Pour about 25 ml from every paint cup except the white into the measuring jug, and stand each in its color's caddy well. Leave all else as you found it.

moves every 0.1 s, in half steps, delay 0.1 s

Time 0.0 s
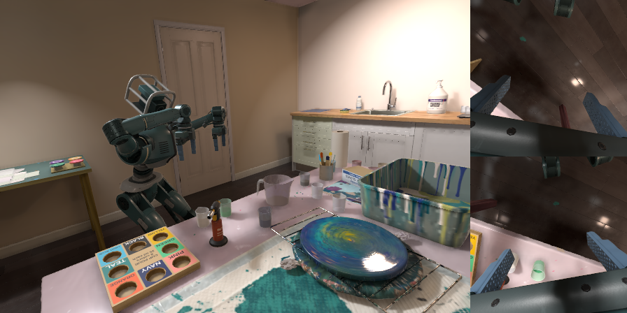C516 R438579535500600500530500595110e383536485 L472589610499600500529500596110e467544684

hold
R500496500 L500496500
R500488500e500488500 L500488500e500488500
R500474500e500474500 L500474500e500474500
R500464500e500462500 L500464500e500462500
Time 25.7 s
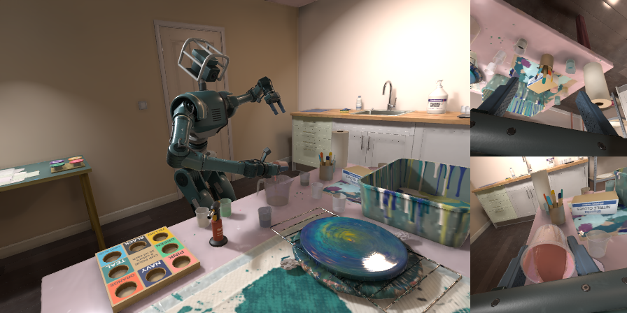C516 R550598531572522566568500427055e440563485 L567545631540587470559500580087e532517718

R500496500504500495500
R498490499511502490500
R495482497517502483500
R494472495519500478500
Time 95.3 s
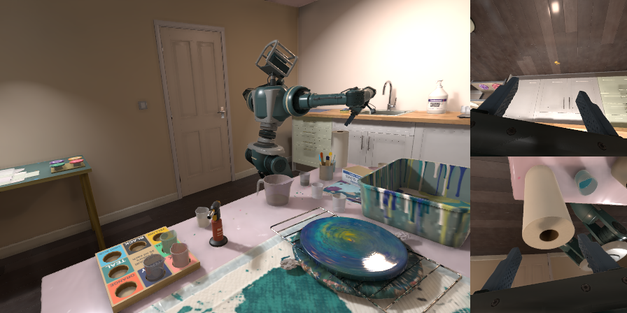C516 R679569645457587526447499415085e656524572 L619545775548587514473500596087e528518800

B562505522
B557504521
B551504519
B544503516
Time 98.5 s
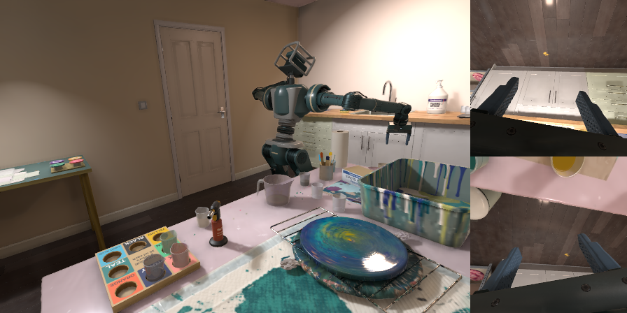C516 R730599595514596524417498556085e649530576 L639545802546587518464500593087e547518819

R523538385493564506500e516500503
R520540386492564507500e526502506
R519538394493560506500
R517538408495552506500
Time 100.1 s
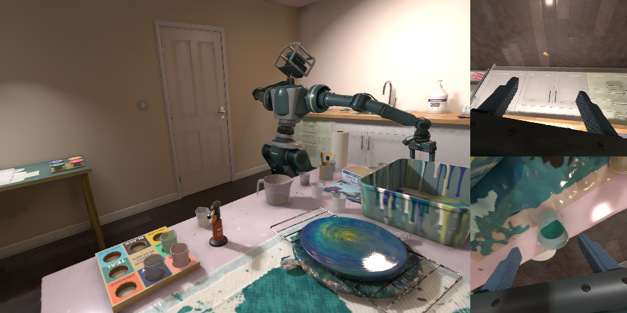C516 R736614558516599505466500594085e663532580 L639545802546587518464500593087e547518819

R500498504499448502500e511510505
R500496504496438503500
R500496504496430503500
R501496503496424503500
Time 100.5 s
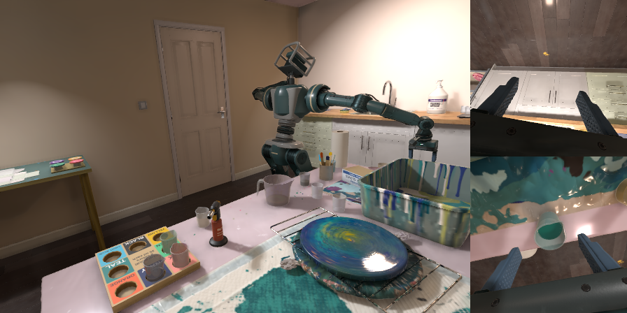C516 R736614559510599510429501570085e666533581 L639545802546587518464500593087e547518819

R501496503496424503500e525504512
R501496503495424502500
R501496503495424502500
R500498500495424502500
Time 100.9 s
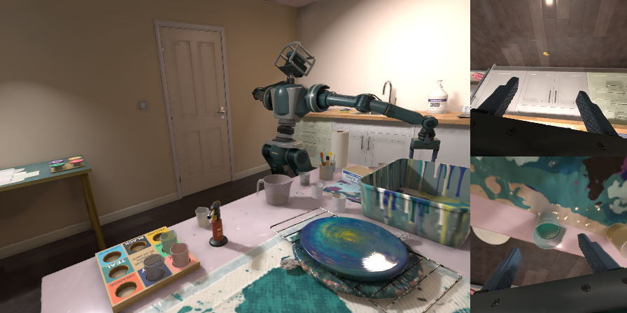C516 R736613559503599510402500521085e671533584 L639545802546587518464500593087e547517819

R502498501496424500500e512502508
R502496501496424498500
R502496501495424497500
R502496501495424497500
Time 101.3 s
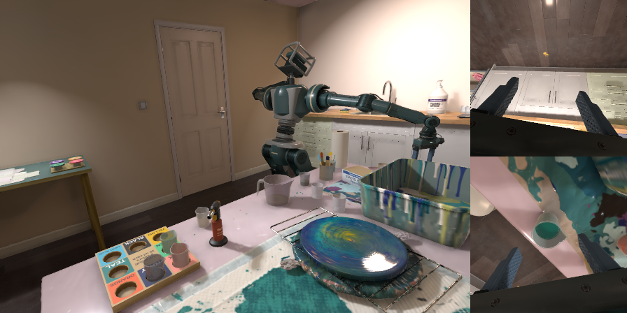C516 R737612559498600507406501465085e673533585 L639545802546587518464500593087e547518819

R502496501495424497500
R503496504496424498500
R502498501497424496500e493506497
R504498502497426496500
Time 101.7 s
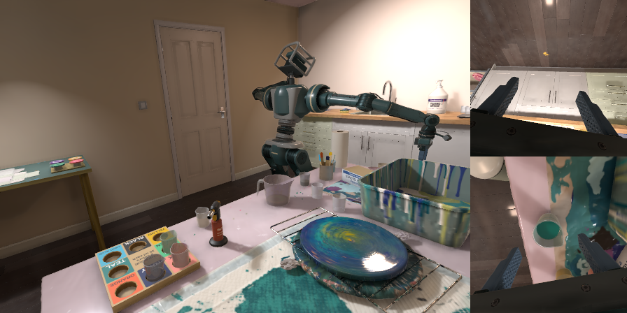C516 R737612560497600502440500420085e672533585 L639545802546587518464500593087e547517819

R504502502497432496500
R502506501497440496500
R502508501499454497500
R500510500499468497500
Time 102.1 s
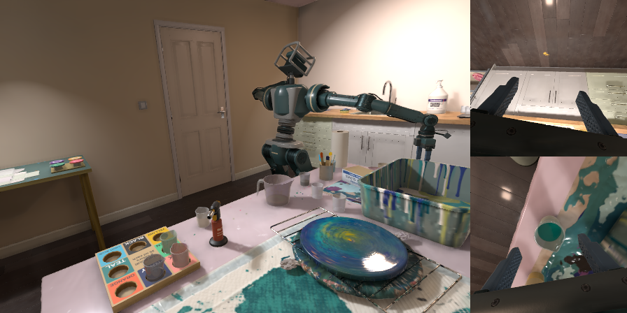C516 R738612560499600500481500402085e672533584 L639545802546587518464500593087e547517819

R502512501501482498500
R500510500500492500500
R503506499
hold
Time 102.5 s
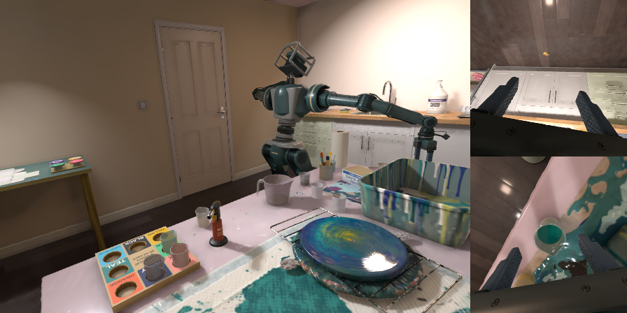C516 R738615560500600500489500401085e672533584 L639545802546587518464500593087e547517819

R500500500
hold
hold
R497506501500498500500
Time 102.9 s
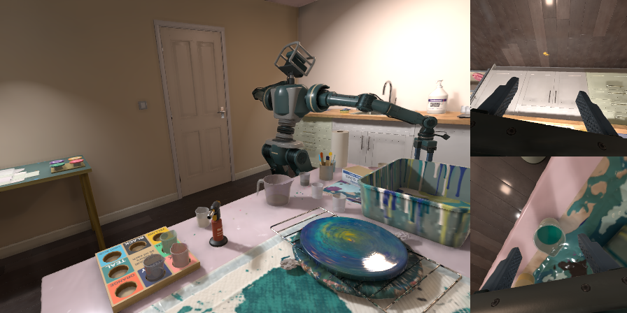C516 R738615560500600500489500401085e672533584 L639545802546587518464500593087e547517819

R496516500500498500494
R492530498500496500500
R492540498501496498494
R493544501
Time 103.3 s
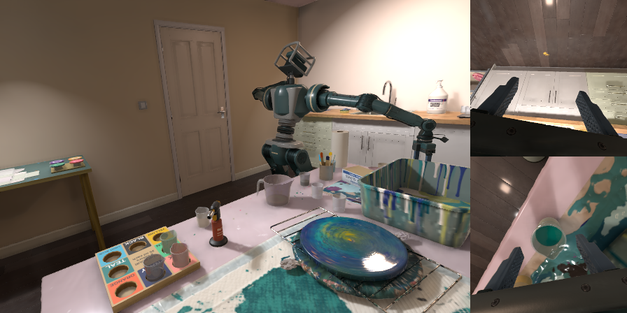C516 R736620560500600500492500400074e674533585 L639545802546587518464500593087e547517819

R496542500500498500500
R498540499500498500497
R498542499
R497542501502500501492
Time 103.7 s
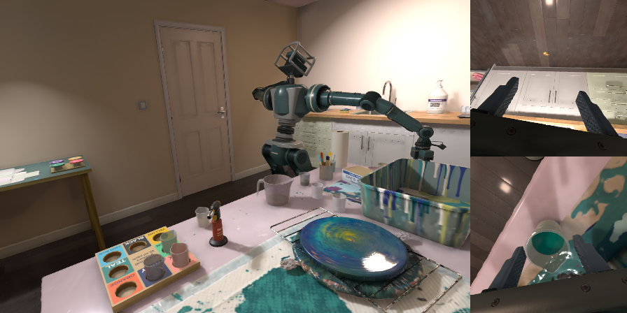C516 R736629560500600500493500400071e683531591 L639545802546587518464500593087e547517819

R500532500
R500520500
hold
hold
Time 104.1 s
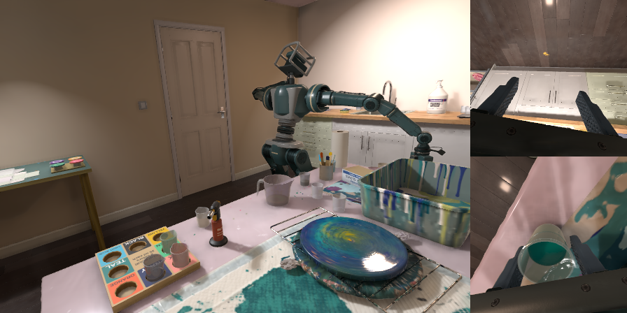C516 R736634560500600501493501400063e688534596 L639545802546587518464500593087e547517819

R500500500498500499493
hold
R500500500500500500493
hold
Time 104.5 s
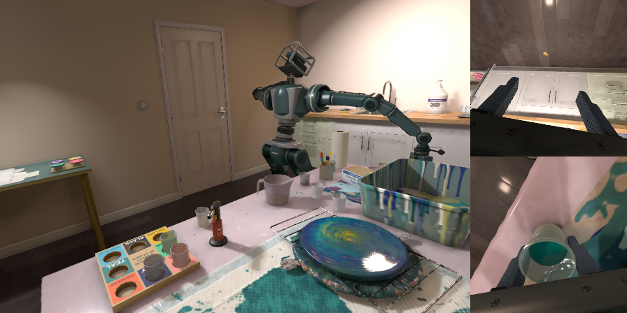C516 R736634560500600500493500400056e687534595 L639545802546587518464500593087e547517819

R502500501500500500493
hold
hold
R500492500
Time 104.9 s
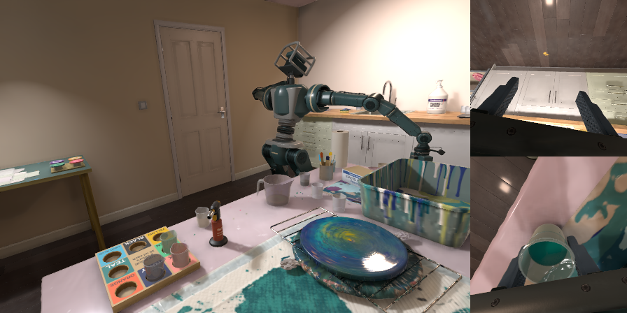C516 R736634560500600500493500400055e687534595 L639545802546587518464500593087e547517819

R499482502
R497470505502500501500
R496460514
R494450528500496500500e437480455 Le501500498
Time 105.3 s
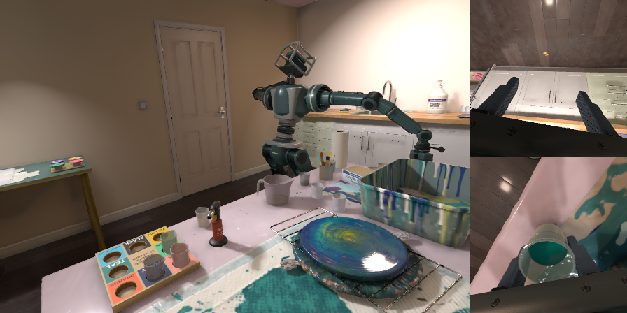C516 R735628561500600501493501400055e681531589 L639545802546587518464500593087e547517819

R492442545500494500500
R489440566500490500500
R488444587500488500500
R483448598500488500500
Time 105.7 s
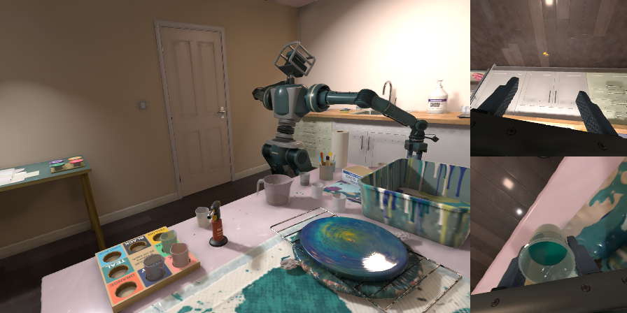C516 R733616575500600500500500400055e667526582 L639545802546587518463500593087e547517819

R481450606500486500500
R481452611500486500500
R480454612502486501500
R480454612502486501500
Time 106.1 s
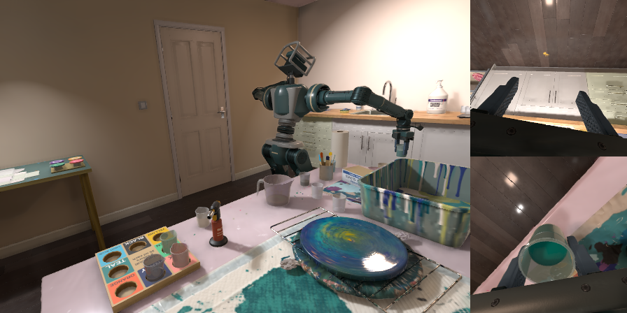C516 R729605598501600500509500400055e662523580 L639545802546587518463500593087e547517819

R479452610502486501500e505504503
R481452611502486501500e514512504
R481452611501486503500
R481452611500486500500
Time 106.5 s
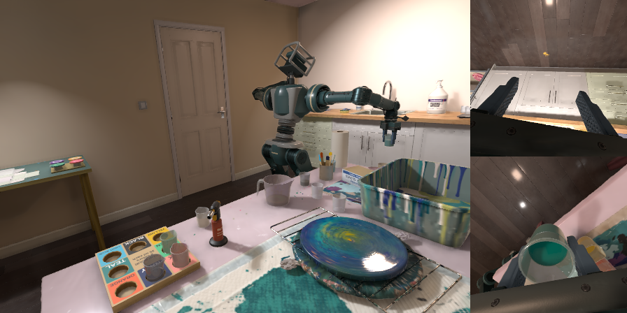C516 R725595622500600500520500402055e665524581 L639544802546587518464500593087e547517819

R479454610500486500500
R479452610502486501500
R479452610501486503500
R482452609500486500500
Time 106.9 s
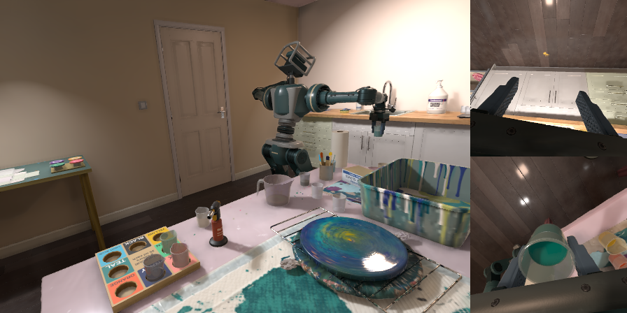C516 R721585646500600500530500405055e676525586 L639545802546587518463500593087e547517819

R482452609500486500500
R481452606502486501500
R482456600502486501500
R485462584500490500500
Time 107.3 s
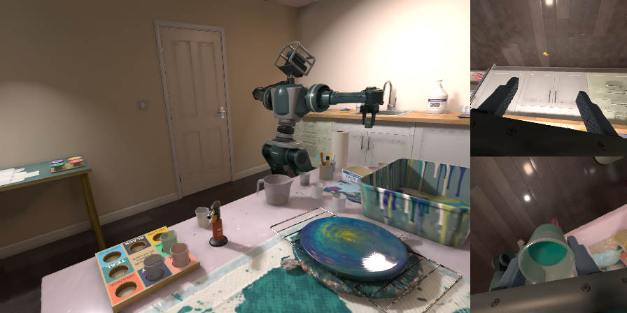C516 R717575668500600500540500408055e691527598 L639545802546587518463500593087e547517819

R489470566500492500500
R492480545500494500500
R494488526
R498496510
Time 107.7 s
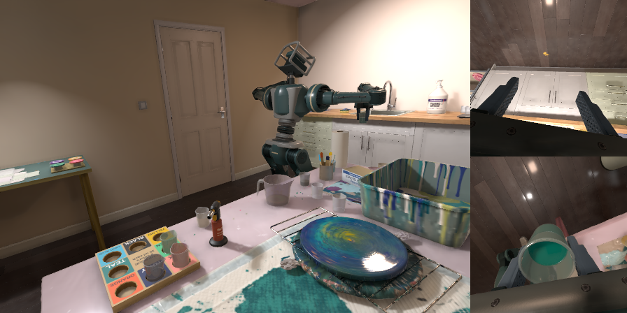C516 R715570679500600500543500410055e698527607 L639545802546587518464500593087e547517819

hold
R500500500
hold
B499500500
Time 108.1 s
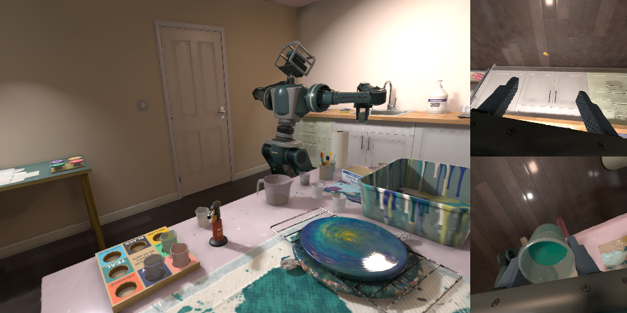C516 R715570679500600500543500410055e698527607 L639545802546587518464500593087e547517819

B495500498
B488500493
B480499488
B471499484
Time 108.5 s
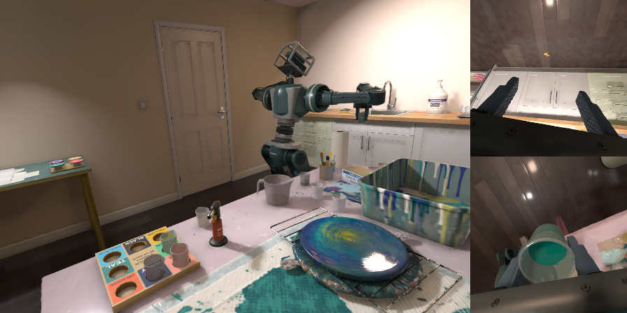C516 R712570674500600500542500409055e693527603 L638545799547587517465500594087e545517817

B463499480
B456500476
B449500472
B443500469
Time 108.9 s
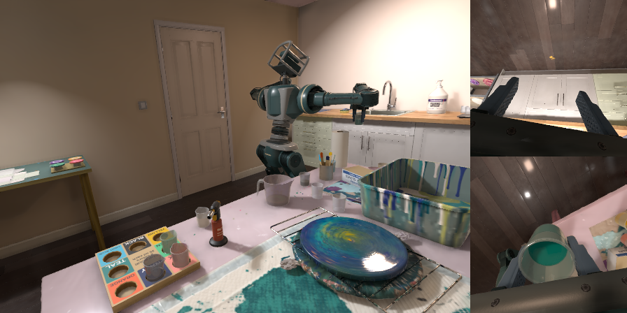C516 R695570655500600500535500406055e672527585 L630545784548587514472500596087e539517809

B439500466
B435500464
B432500462
B430500461
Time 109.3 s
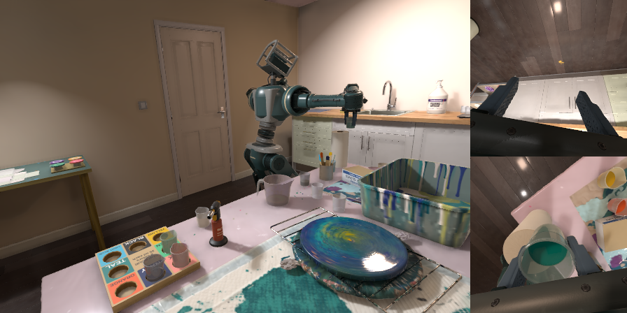C516 R668570628500600500525500403055e637527561 L617545764549587509482500598087e529517798

B429500461
B429500461
B430501462
B432501463
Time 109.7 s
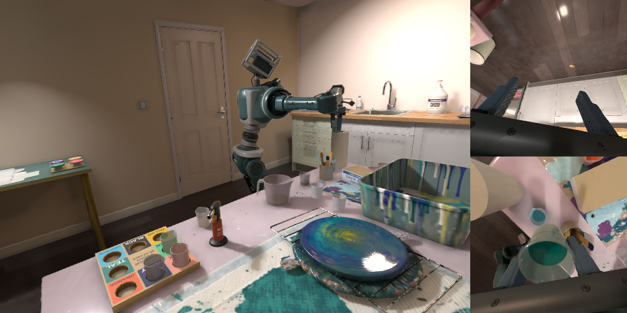C516 R634570602500600500513500401055e596527539 L600545743550587503494500600087e517517788

B436500464
B440500466
B445500469
B451499473
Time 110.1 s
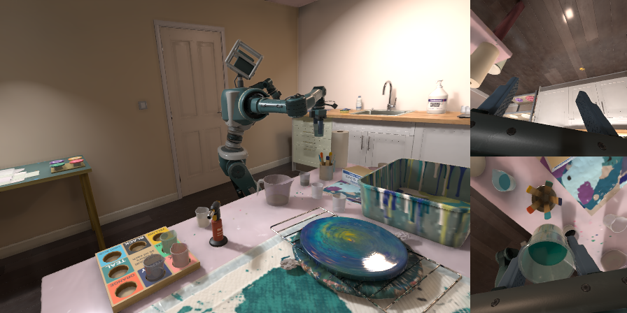C516 R603570583500600500503500400055e559527524 L583545727550587498504500600087e506517780

B458499477
B465500481
B473500485
B481499489
